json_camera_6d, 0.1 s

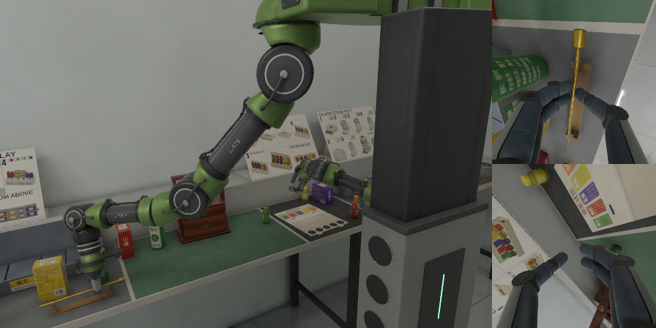R 206 88 1474, -34 53 78, -7 81 -58, 18, tips 0 -18 146, 12 17 147, -12 17 147. L -452 373 1030, -12 83 55, 47 53 -71, 2, tips 0 9 145, 12 -10 146, -12 -10 146. Base. Camera 664, -4 -96 -27
{"right": {"position": [0.206, 0.088, 1.474], "rotation": [0.936, 0.255, 0.241, -0.070, 0.809, -0.583], "gripper": 0.018, "thumb": [0.000, -0.018, 0.146], "index": [0.012, 0.017, 0.147], "middle": [-0.012, 0.017, 0.147]}, "left": {"position": [-0.452, 0.373, 1.030], "rotation": [0.876, -0.171, 0.451, 0.468, 0.533, -0.705], "gripper": 0.002, "thumb": [0.000, 0.009, 0.145], "index": [0.012, -0.010, 0.146], "middle": [-0.012, -0.010, 0.146]}, "base": [0.000, 0.000, 0.000]}

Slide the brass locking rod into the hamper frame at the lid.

{"right": {"position": [0.206, 0.088, 1.474], "rotation": [0.936, 0.256, 0.241, -0.071, 0.809, -0.584], "gripper": 0.018, "thumb": [0.000, -0.018, 0.146], "index": [0.012, 0.017, 0.147], "middle": [-0.012, 0.017, 0.147]}, "left": {"position": [-0.452, 0.356, 1.024], "rotation": [0.868, -0.143, 0.475, 0.467, 0.557, -0.686], "gripper": 0.000, "thumb": [0.000, 0.002, 0.142], "index": [0.012, -0.005, 0.144], "middle": [-0.012, -0.006, 0.145]}, "base": [0.000, 0.000, 0.000]}
